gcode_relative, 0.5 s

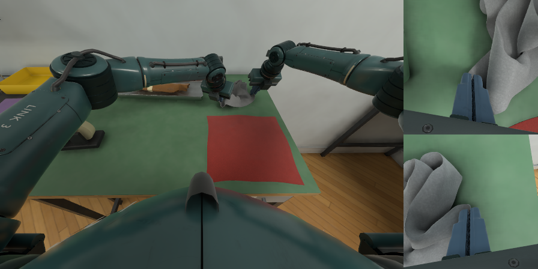R 678 -236 851, 39 9 -92, 8 -100 -6, 2. L 623 -78 853, 48 -22 -85, -43 -90 -1, 1. Base. Head 0 50. Camera 106 0 1228, 64 0 -77, 0 -100 0

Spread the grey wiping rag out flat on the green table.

T1 G91 G1 X-12.2 Y-6.6 Z35.2 A0.8 B-2.0 C-4.2 S0.0
T2 G91 G1 X-2.7 Y9.4 Z35.8 A-2.4 B0.1 C8.1 S1.0
